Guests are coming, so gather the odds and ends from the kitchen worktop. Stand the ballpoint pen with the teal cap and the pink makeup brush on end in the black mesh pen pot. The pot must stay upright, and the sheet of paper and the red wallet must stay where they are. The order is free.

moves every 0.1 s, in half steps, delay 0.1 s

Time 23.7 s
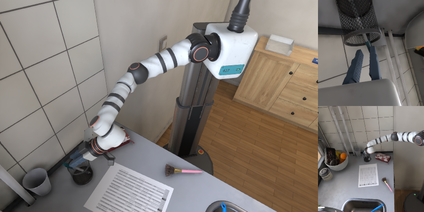C543 R429666343425564482523500403023e485605413

R565450494501502493500
R580460483503502483525
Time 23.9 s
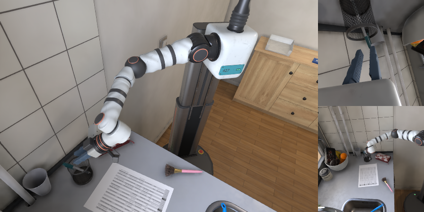C543 R436661342426565483522499402023e484599413

R601484480505504469500
R620506482507506457535
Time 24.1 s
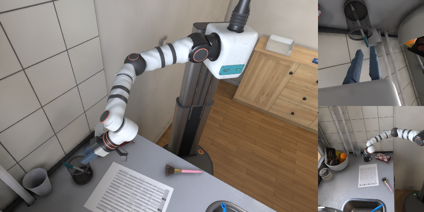C543 R446659340433573485521499402023e484599412

R630520486506506451500
R633526491505506449537
